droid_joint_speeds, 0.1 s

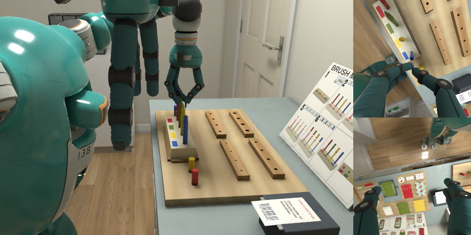R joints 131 104 -74 114 125 -115 -44, 321 -354 374, 0 0 -100, 0 100 0, 126, tips 0 -75 146, 12 74 147, -12 74 147. L joints 112 74 -74 126 -71 88 55, 370 168 208, 1 0 -100, 93 -38 1, 4, tips 0 8 144, 12 -7 145, -12 -18 147. Torso joints 449. Base. Camera 378 -688 493, -3 93 -37, 100 4 1

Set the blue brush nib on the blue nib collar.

[-0.01, 0.01, -0.01, 0.01, 0.00, 0.01, -0.01, 0.00, 0.000, 0.000, 0.000, 0.000, 0.000, 0.000, 0.000, 0.000, 0.000, -0.05, -0.01, -0.05, 0.02, -0.06, -0.05, 0.00, 1.00, 0.000, 0.000, 0.000, 0.000, 0.000, 0.000, 0.000, 0.000, 0.000, 0.003, 0.000, 0.000, 0.00]
